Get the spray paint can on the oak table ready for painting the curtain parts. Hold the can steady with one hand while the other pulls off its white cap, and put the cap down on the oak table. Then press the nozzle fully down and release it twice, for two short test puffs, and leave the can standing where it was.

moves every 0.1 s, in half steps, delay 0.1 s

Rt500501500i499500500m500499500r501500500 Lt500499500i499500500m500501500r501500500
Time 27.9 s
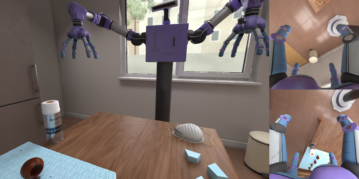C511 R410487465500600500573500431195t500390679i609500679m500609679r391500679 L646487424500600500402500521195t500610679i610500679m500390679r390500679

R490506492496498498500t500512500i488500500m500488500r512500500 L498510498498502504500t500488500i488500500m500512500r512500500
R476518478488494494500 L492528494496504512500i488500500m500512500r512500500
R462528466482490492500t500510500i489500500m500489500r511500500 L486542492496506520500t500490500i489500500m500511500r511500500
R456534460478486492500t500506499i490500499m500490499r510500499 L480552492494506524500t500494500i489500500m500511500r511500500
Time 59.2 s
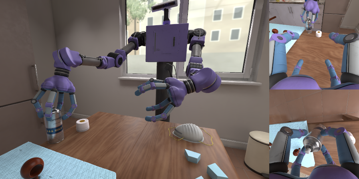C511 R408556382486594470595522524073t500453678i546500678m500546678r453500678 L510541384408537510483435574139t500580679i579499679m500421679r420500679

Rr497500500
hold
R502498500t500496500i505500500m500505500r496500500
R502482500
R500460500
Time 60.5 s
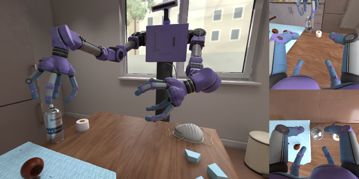C511 R410534382479597485588525539099t500440679i559500678m500560679r441500679 L510541384408537510483435574139t500580679i579499679m500421679r420500679

R502492500
R502496498
hold
hold
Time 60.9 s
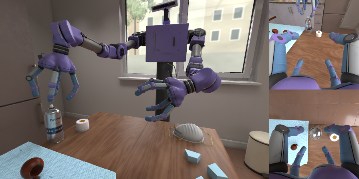C511 R410533382477597489587526542099t500440679i559500678m500560679r441500679 L510541384408537510483435574139t500580679i579499679m500421679r420500679

hold
hold
hold
R500502500
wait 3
Rt500505501i499500502m500499501r501500501
Rt500523504i492501504m500492504r509501504
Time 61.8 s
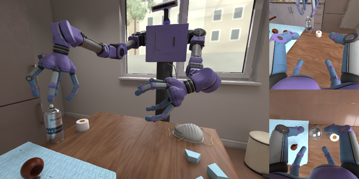C511 R410533382477597489587526542098t500441679i559500679m500560679r441500679 L510541384408537510483435574139t500580679i579499679m500421679r420500679

Rt500550500i482503510m499482510r517503510
Rt500569488i476505509m499476510r524503509
Rt500563479i478504506m499478506r521503506
Ri485502501
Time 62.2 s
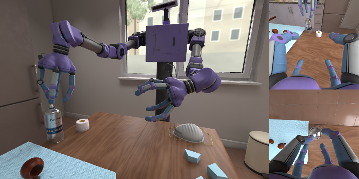C511 R410533382477597489587526542025t500500677i544504690m499544690r457502690 L510541384408537510483435574139t500580679i579499679m500421679r420500679

Rt500516490i491501499m500492499r509501499
Rt500503498i495500498m500496499r505500498
Rt500498502i490499490m500493491r508499490
Rt500483511i495496471m501493472r509497471
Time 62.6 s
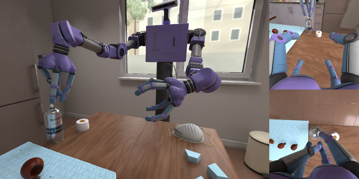C511 R410533382477597489587526542000t500524664i528505687m499531688r472503687 L510541384408537510483435574139t500580679i579499679m500421679r420500679

Rt500481512i499496452m501497450r500497451
Rt500479513i511496455m501505450r489498454
Rt500483510i513498472m501501467r485499472
Rt500493504m500507491
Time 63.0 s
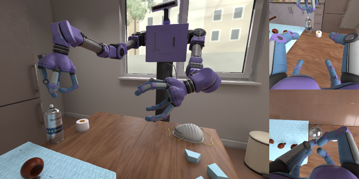C511 R410533382477597489587526542007t500503677i529500635m500530636r470500635 L510541384408537510483435574139t500580679i579499679m500421679r420500679

Rt500497502i505500497m500504496r495500497
Rr498500499
R494508498
R488518496
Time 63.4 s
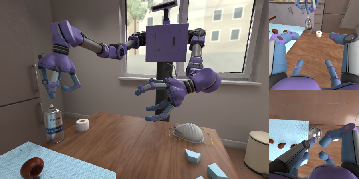C511 R410533382477597489587526542014t500500679i534500632m500534632r466500632 L510541384408537510483435574139t500580679i579499679m500421679r420500679

R486524494
R490524494
R496522498
R498522500
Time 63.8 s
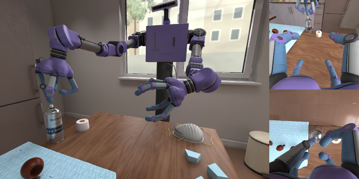C511 R408538381477597489587525542014t500500679i534500632m500534632r466500632 L510541384408537510482435574139t500580679i579499679m500421679r420500679

R500522498
R500524498
R502526500
Rt500498501
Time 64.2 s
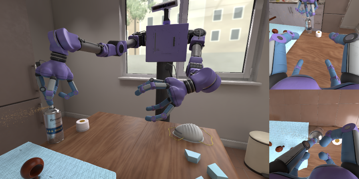C511 R407540381476596488587527542011t500503677i534500632m500534632r466500632 L510541384408537510483435574139t500580679i579499679m500421679r420500679

R504524502
Rt500496501
Rt500495502
R506512502t500494503
R506492504t500496502
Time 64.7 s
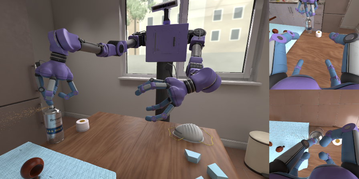C511 R407540381476596488587527542013t500502677i534500632m500534632r466500632 L510541384408537510483435574139t500580679i579499679m500421679r420500679

R504484502
R500488500t500498501
Rt500501500
R500500500 L500500500
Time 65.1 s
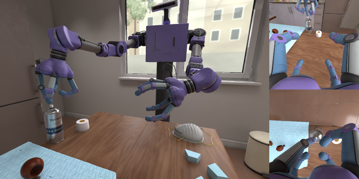C511 R408538381477597488587526542016t500498679i534500632m500534632r466500632 L510541384408537510483435574139t500580679i579499679m500421679r420500679

R500506500
R500516500
R502524500
R502524500
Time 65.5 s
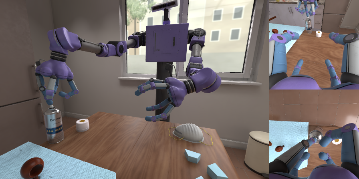C511 R407540381477597488587526542014t500500678i534500632m500534632r466500632 L510541384408537510483435574139t500580679i579499679m500421679r420500679

R502526502
R502524502
hold
hold
R504498502t500497502
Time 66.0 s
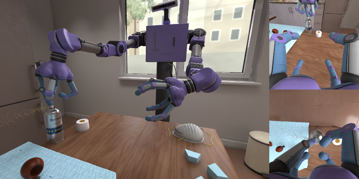C511 R407540381476596488587527542012t500502677i534500632m500534632r466500632 L510541384408537510483435574139t500580679i579499679m500421679r420500679

R506468502
R508432502t500497502
R512400502t500501500
R514390506t500501499
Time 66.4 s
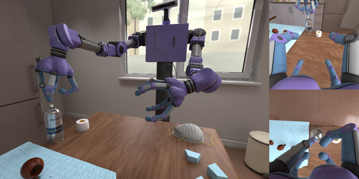C511 R408531381477597488587526542016t500498680i534500632m500534632r466500632 L510541384408537510483435574139t500580679i579499679m500421679r420500679

R516396508
R512414510
R510438508
R504466506
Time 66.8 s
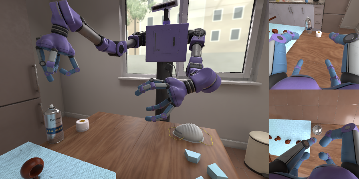C511 R411512382477596488587526542014t500500679i534500632m500534632r466500632 L510541384408537511483435574139t500580679i579499679m500421679r420500679

hold
hold
hold
Rm500500501r500500501
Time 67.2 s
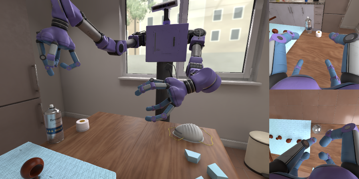C511 R412508383477597488587526542015t500500679i534500632m500534632r466500632 L510541384408537510483435574139t500580679i579499679m500421679r420500679

Rt500484506i504500513m500504513r496500513
Rt500449513i524500537m500524537r476500537
Rt500420508i555500545m500555545r445500545
Rt500413495i569500531m500569531r431500531
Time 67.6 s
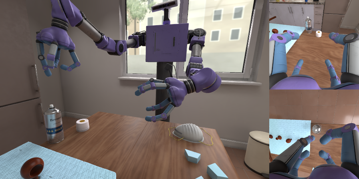C511 R412508383477597489587526542058t500468689i546500658m500546658r454500658 L510541384408537510483435574139t500580679i579499679m500421679r420500679

hold
Rm500525500
Rt500488495i508500499m500508499r492500499
Rt500493497
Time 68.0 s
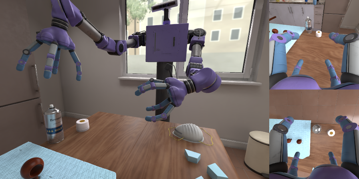C511 R412508383477597489587526542193t500395681i607500679m500608679r393500679 L510541384408537510483435574139t500580679i579499679m500421679r420500679

hold
hold
Rt500501500
hold
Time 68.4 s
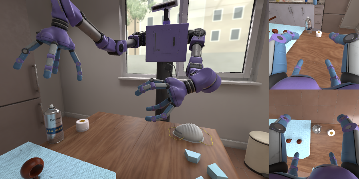C511 R412508383477597489587526542195t500389678i610500679m500610679r390500679 L510541384408537510483435574139t500580679i579499679m500421679r420500679

hold
hold
hold
hold
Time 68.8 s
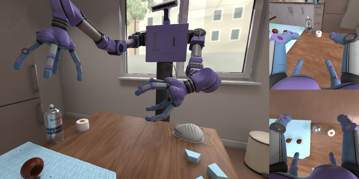C511 R412508383477597489587526542195t500390679i610500679m500610679r390500679 L510541384408537510483435574139t500580679i579499679m500421679r420500679

hold
hold
hold
hold
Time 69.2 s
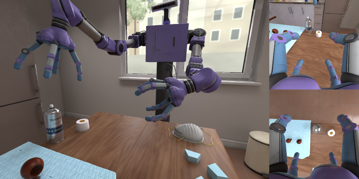C511 R412508383477597489587526542195t500390679i610500679m500610679r390500679 L510541384408537510483435574139t500580679i579499679m500421679r420500679

done
